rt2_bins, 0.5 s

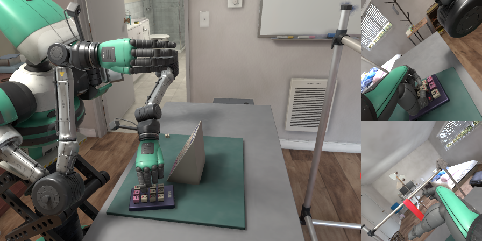R 498 8 440, 55 83 -13, 84 -53 15, 96, tips 15 -12 123, 21 106 124, 4 106 125, -13 107 122, -28 104 102. L 458 -52 52, 7 -14 -99, -47 87 -15, 5, tips 18 -32 107, 18 -60 109, 6 -45 65, -10 -42 58, -21 -41 53. Camera 837 -592 575, -39 81 -43, 91 42 -4

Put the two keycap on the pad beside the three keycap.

0 128 128 128 128 128 128 0 128 128 128 128 128 128 128 128 128 128 128 128 128 128 128 127 127 120 125 130 124 255 128 128 128 128 128 128 128 128 128 128 128 128 128 128 128
